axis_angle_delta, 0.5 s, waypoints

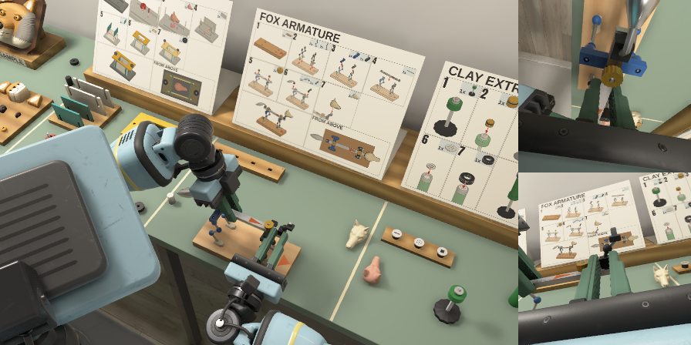R 557 -84 139, 98 1 19, 1 -100 0, 13. L 572 32 127, 1 -34 -94, 100 1 0, 13. Base. Camera 62 -343 991, 56 34 -76, 49 -87 -3

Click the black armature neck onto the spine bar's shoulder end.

right position: 0.1 0.0 -1.1; rotation: -0.20 0.98 -0.01 0.8; gripper: 0.0
left position: 0.0 0.0 0.0; rotation: -0.60 0.43 -0.67 0.2; gripper: 0.9
